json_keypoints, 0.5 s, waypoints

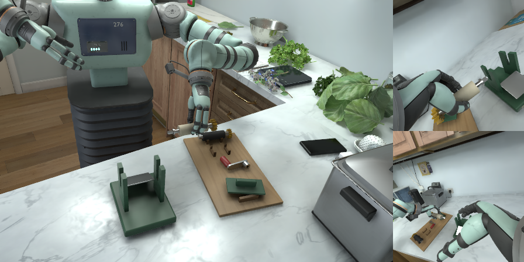R 427 -112 337, -17 80 -58, 98 16 -7, 81, tips 13 -10 103, 18 89 104, 3 90 105. L 550 152 171, 17 -24 -96, -99 -2 -17, 22, tips 13 -22 104, 17 -57 105, 3 -57 105. Base. Camera 1148 -101 621, -75 33 -58, 34 94 10
{"right": {"points": [447.7, -208.0, 405.7, 377.7, -120.2, 340.0, 476.8, -104.1, 333.0], "thumb": [12.6, -10.3, 103.3], "index": [17.8, 89.0, 104.3], "middle": [3.4, 89.6, 105.3]}, "left": {"points": [529.7, 180.4, 286.2, 529.3, 151.6, 167.8, 570.8, 152.6, 175.0], "thumb": [12.6, -22.1, 104.0], "index": [17.3, -57.0, 104.6], "middle": [3.2, -56.6, 105.0]}, "base": [0.0, 0.0, 0.000]}

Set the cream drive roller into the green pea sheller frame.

{"right": {"points": [447.5, -209.6, 405.6, 377.5, -121.7, 340.0, 476.6, -105.5, 333.2]}, "left": {"points": [597.6, 34.7, 284.9, 606.0, 9.9, 167.0, 632.9, 11.7, 171.7], "thumb": [13.8, -36.9, 99.6], "index": [17.0, -46.7, 101.8], "middle": [3.5, -51.0, 103.1]}}
